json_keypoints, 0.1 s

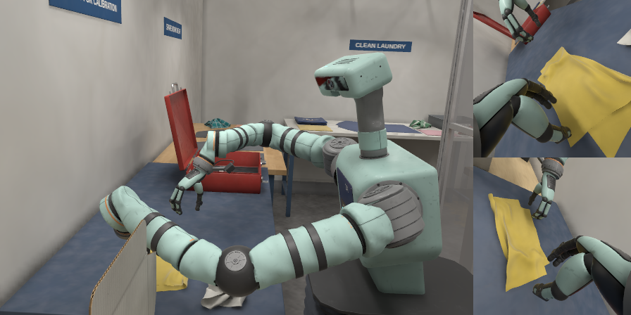R 533 -129 105, 0 0 -100, 81 58 0, 43, tips 13 11 104, 18 67 105, 3 68 105. L 613 78 39, 0 -1 -100, -1 100 -1, 44, tips 13 -11 104, 18 -67 105, 3 -68 105. Base. Camera 357 1011 528, 4 -97 -23, -100 -5 4
{"right": {"points": [533.2, -128.8, 225.3, 507.0, -147.4, 105.4, 558.5, -110.5, 105.2], "thumb": [13.0, 11.4, 104.1], "index": [17.8, 67.1, 105.2], "middle": [3.1, 67.6, 105.2]}, "left": {"points": [613.3, 79.1, 158.6, 612.7, 109.8, 38.3, 613.4, 46.1, 38.9], "thumb": [12.5, -11.1, 104.3], "index": [18.0, -67.4, 105.0], "middle": [3.2, -67.5, 105.4]}, "base": [0.0, 0.0, 0.000]}

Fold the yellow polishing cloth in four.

{"right": {"points": [533.2, -128.8, 225.3, 506.9, -147.5, 105.4, 558.7, -110.4, 105.2], "thumb": [13.1, 11.1, 104.1], "index": [17.8, 66.9, 105.2], "middle": [3.2, 66.9, 105.2]}, "left": {"points": [614.1, 78.7, 148.5, 613.7, 109.8, 28.3, 614.6, 45.7, 28.8], "thumb": [12.7, -11.6, 104.3], "index": [18.0, -66.8, 105.0], "middle": [3.3, -67.2, 105.4]}, "base": [0.0, 0.2, 0.000]}
